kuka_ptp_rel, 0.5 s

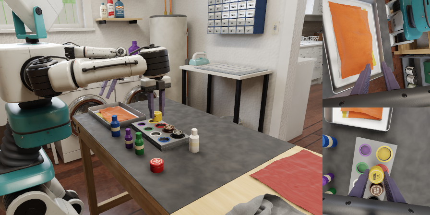R joints 98 34 -97 92 -84 87 -30, 493 -156 83, 0 0 -100, 100 -5 0, 42. L joints 94 39 -98 74 -60 109 -52, 420 236 107, -55 -11 -83, -83 4 55, 32. Torso joints 318. Base. Camera -97 -976 448, 57 76 -31, 79 -61 -3

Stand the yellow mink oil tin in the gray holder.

R: PTP_REL {A1 -2.65, A2 -10.19, A3 0.01, A4 -8.99, A5 -1.08, A6 -1.46, A7 1.28}
R: GRIP(38.9)
L: PTP_REL {A1 0.00, A2 -0.03, A3 0.00, A4 0.05, A5 0.00, A6 -0.03, A7 0.09}
